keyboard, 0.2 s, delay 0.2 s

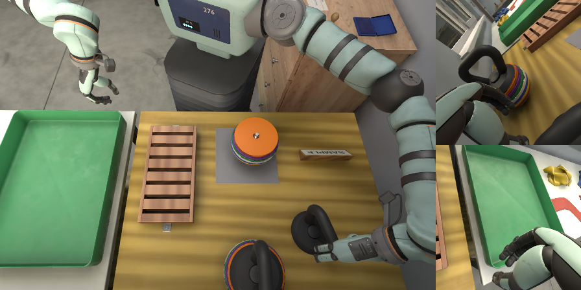R -285 532 395, 35 91 21, -78 41 -47, 17, tips 13 24 104, 20 54 105, 5 54 105. L 264 570 10, 0 100 0, 96 0 29, 42, tips 12 -12 104, 20 -67 105, 6 -67 105. Base. Camera 715, 2 91 42, 100 -2 0

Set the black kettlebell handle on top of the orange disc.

R> x1 L> d8 f10 w15 x1
